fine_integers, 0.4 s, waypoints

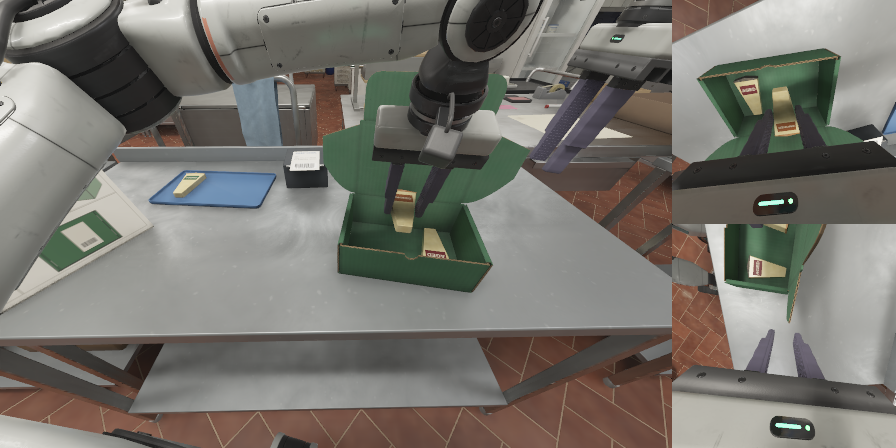R 571 -249 1007, 0 9 -100, 100 4 0, 35. L 480 -29 939, 31 2 -95, -5 100 1, 41. Base. Head 13 41. Camera 152 18 1171, 73 16 -66, 22 -98 0
57104,-24890,100738,-21377,-22189,-945,3527,48030,-2878,93850,-685,28299,240,4135,0,0,0,2195,7207

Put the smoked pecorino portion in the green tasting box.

57087,-24891,100759,-21376,-22179,-955,3527,48468,-4574,93832,-550,28253,88,3914,-5,7,3,2188,7206
